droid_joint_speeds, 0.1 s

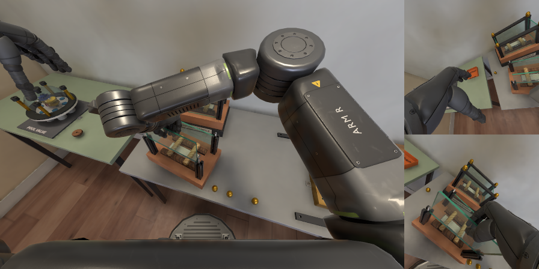R joints 105 -10 -97 98 71 -102 125, 369 125 279, 4 -3 -100, 94 -33 4, 0, tips 16 38 124, 21 53 126, 4 52 125, -12 48 122, -28 49 109. L joints 87 72 -38 116 85 -107 37, 372 359 472, 0 0 -100, -100 0 0, 96, tips 15 12 123, 21 -106 124, 4 -106 125, -13 -107 122, -28 -104 102. Torso joints 364. Base. Head 0 51. Camera 70 4 650, 62 0 -79, 0 -100 0

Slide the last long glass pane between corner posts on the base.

[-0.27, -0.01, -0.13, 0.03, -0.25, 0.02, 0.09, 1.00, 0.000, 0.000, 0.000, 0.000, 0.000, 0.000, 0.000, 0.000, 0.000, 0.000, 0.000, 0.000, 0.000, 0.000, 0.000, 0.00, 0.00, 0.00, 0.00, 0.00, 0.00, 0.00, 0.00, 0.000, 0.000, 0.000, 0.000, 0.000, 0.000, 0.000, 0.000, 0.000, 0.000, 0.000, 0.000, 0.000, 0.000, 0.000, 0.001, 0.000, 0.000, 0.00, 0.00, 0.00]
